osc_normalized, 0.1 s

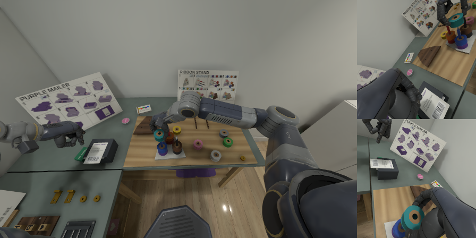R 446 26 192, -13 16 -98, 77 64 0, 47, tips 15 13 124, 24 75 125, 7 76 125, -10 42 56, -22 42 51. L 433 350 211, 0 -1 -100, -82 57 -1, 0, tips 21 -44 80, 18 -48 124, 6 -44 75, -10 -40 66, -23 -38 59. Base. Camera 112 -11 640, 67 -10 -73, -15 -99 0

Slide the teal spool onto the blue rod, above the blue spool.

[-0.002, 0.000, -0.051, 0.000, 0.000, 0.000, 0.32, 0.000, 0.000, 0.000, 0.000, 0.000, 0.000, 0.000, 0.000, 0.000, 0.000, 0.000, 0.000, 0.000, 0.000, 0.000, 0.000, 0.000, 0.000, 0.000, 0.000, 0.000, 1.00, 0.000, 0.000, 0.000, 0.000, 0.000, 0.000, 0.000, 0.000, 0.000, 0.000, 0.000, 0.000, 0.000, 0.000, 0.000, 0.000, 0.000, 0.000]
